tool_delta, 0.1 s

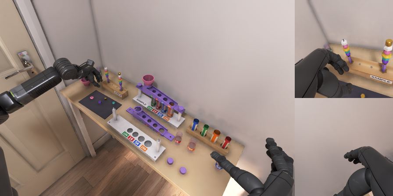R 211 322 184, -4 29 96, 96 -24 11, 96, tips 15 -12 123, 21 106 124, 4 106 125, -13 107 122, -28 104 102. L -252 553 711, 38 92 10, 6 8 -99, 28, tips 15 -26 125, 24 -68 126, 6 -69 126, -10 -40 66, -21 -39 59. Base. Camera 659, 1 68 73, 100 -2 0

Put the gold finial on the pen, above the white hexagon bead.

R500500500500500500500 L501518519495487512496t500496499i500502499m500504499r500499498l500499499 B500500500
